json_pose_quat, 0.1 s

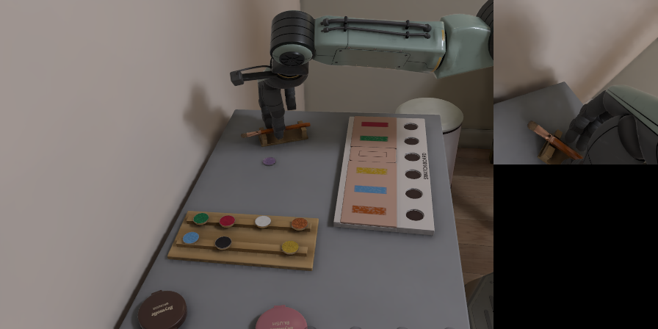R 701 -31 33, 0 0 -100, 33 -94 0, 21, tips 19 36 149, 31 77 150, 8 77 149, -14 48 80. Base. Camera 546 811 548, 21 -79 -58, -98 -19 -11
{"arm": {"position": [0.701, -0.031, 0.033], "rotation": [0.001, -0.986, -0.167, 0.000], "gripper": 0.021, "thumb": [0.019, 0.036, 0.149], "index": [0.031, 0.077, 0.150], "middle": [0.008, 0.077, 0.149], "ring": [-0.014, 0.048, 0.080]}, "base": [0.000, 0.000, 0.000]}

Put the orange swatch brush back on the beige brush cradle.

{"arm": {"position": [0.701, -0.030, 0.032], "gripper": 0.023, "thumb": [0.019, 0.035, 0.149], "middle": [0.008, 0.078, 0.150]}}
